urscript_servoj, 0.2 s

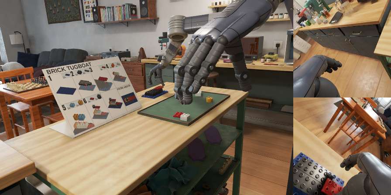R joints 44 84 114 58 -59 -48 -72, 318 -749 62, -1 0 -100, 63 -78 0, 80, tips 15 0 125, 23 95 126, 6 96 125, -10 40 66, -21 39 60. L joints 25 56 -13 98 21 -115 2, 535 284 296, 0 0 -100, -100 0 0, 96, tips 15 12 123, 21 -106 124, 4 -106 125, -13 -107 122, -28 -104 102. Torso joints 645. Base. Camera 731 606 396, -23 -93 -29, -96 26 -6
servoj([0.7685, 1.4679, 1.9924, 1.0129, -1.0377, -0.8329, -1.2610]) # right
rq_move(42) # right
set_thumb([0.015, 0.000, 0.125]) # right
set_index([0.023, 0.095, 0.126]) # right
set_middle([0.006, 0.096, 0.125]) # right
set_ring([-0.010, 0.040, 0.066]) # right
set_little([-0.021, 0.039, 0.060]) # right
servoj([0.4372, 0.9749, -0.2290, 1.7190, 0.3713, -2.0008, 0.0300]) # left
rq_move(0) # left
set_thumb([0.015, 0.012, 0.123]) # left
set_index([0.021, -0.106, 0.124]) # left
set_middle([0.004, -0.106, 0.125]) # left
set_ring([-0.013, -0.107, 0.122]) # left
set_little([-0.028, -0.104, 0.102]) # left
set_torso([0.645])
set_base([0.000, 0.000, 0.0000])

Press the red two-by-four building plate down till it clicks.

servoj([0.7913, 1.4523, 1.9781, 0.9416, -1.0637, -0.8164, -1.2042]) # right
rq_move(76) # right
set_thumb([0.015, 0.003, 0.125]) # right
set_index([0.023, 0.084, 0.126]) # right
set_middle([0.006, 0.084, 0.126]) # right
